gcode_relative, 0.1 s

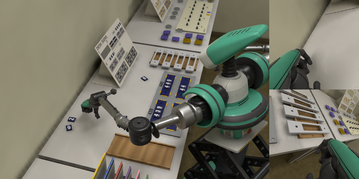R 420 -398 822, -2 0 -100, 96 -26 -1, 37, tips 15 11 113, 15 82 114, 6 44 74, -10 40 66, -21 39 60. L 597 436 821, -1 0 -100, -100 9 1, 30, tips 16 -16 107, 16 -78 107, 6 -43 74, -10 -40 66, -22 -39 59. Base. Camera -510 1179 2023, 57 -54 -62, -69 -73 0

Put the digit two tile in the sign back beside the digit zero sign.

T1 G91 G1 X0.0 Y0.0 Z0.0 A0.0 B0.0 C0.0 S36.7
T2 G91 G1 X13.8 Y15.5 Z-0.7 A0.2 B0.1 C6.4 S30.1
